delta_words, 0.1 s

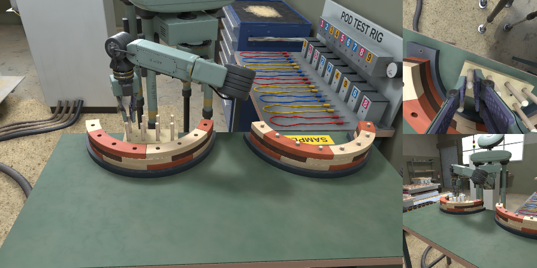R -231 561 894, 0 100 0, 92 0 40, 13. Base. Camera 636, 2 58 82, 100 -4 0

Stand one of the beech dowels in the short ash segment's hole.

R right 0 close 13 B500500500
